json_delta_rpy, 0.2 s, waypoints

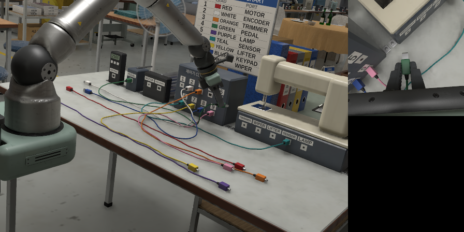R 715 -159 918, 39 -31 -87, -63 -77 0, 15. Base. Camera -615 -978 1364, 75 58 -32, 64 -76 14

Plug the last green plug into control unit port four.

{"arm": {"position": {"x": 0.5, "y": 21.9, "z": 8.0}, "rotation": {"roll": 0.0, "pitch": 0.0, "yaw": 8.5}, "grip": 0.00}, "base": {"forward": 0.0, "left": 0.2, "turn_left": 0.0}}
